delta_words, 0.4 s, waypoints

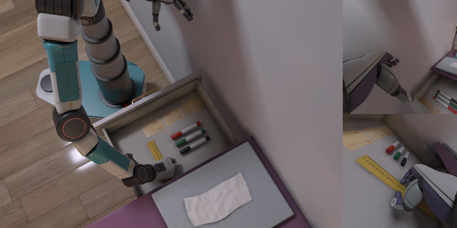R -29 1512 291, 5 100 -3, 88 -3 47, 9, tips 17 27 104, 18 67 105, 7 34 80, -8 29 72, -18 31 64. L 6 1132 716, 33 77 -55, -94 32 -12, 93, tips 15 10 122, 21 -103 119, 4 -105 123, -13 -106 119, -28 -102 98. Camera 2108, 0 95 33, 100 0 0

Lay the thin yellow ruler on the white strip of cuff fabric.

R left 2 up 12 tipaway 0 close 9t501512495i502487495m500498494r500499495l501500496 L right 0
